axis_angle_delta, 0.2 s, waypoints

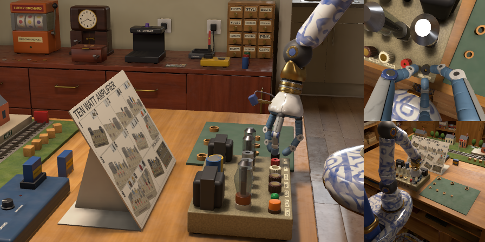R 350 23 89, 15 21 -97, -24 -94 -25, 27, tips 0 -22 147, 18 11 146, -18 12 147. Base. Camera 341 1435 594, 17 -94 -30, -98 -18 0

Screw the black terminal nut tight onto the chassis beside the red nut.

position: -0.6 -0.1 2.4; rotation: 0.19 -0.18 0.97 0.4; gripper: 2.7; thumb: 0.0 0.0 0.0; index: 0.1 0.0 0.0; middle: 0.0 0.0 0.0
base: 0.0 0.0 0.1
